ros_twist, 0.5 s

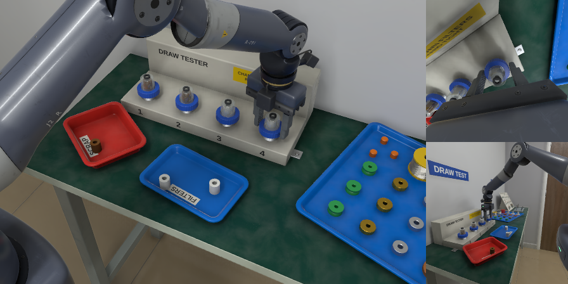R 641 -193 61, 1 0 -100, -11 -99 0, 54. Base. Camera -19 -460 722, 60 37 -71, 53 -85 0

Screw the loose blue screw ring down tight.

twist: {linear: {x: -0.001, y: 0.000, z: -0.001}, angular: {x: 0.00, y: 0.00, z: 0.55}}
gripper: {position: 0.059}
cmd_vel: {linear: {x: 0.000, y: 0.000}, angular: {z: 0.000}}
